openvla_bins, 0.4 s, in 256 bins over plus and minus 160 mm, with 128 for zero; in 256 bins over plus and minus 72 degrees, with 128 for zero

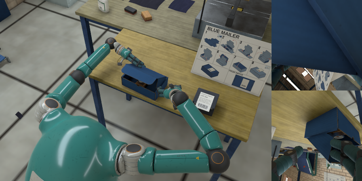R 166 -11 1363, -13 -21 97, -96 27 -7, 50, tips 0 -34 146, 12 33 147, -12 33 147. L 37 -150 1534, 80 58 -13, 18 -3 98, 92, tips 0 55 146, 12 -54 146, -12 -53 147. Base. Camera 1976, -1 -64 -77

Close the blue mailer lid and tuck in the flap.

85 81 114 101 110 90 101 128 128 128 128 128 128 128 128 128 128 128 128 128 128 128 186 128 128 128 128 128 129 128 128 128 128 128 128
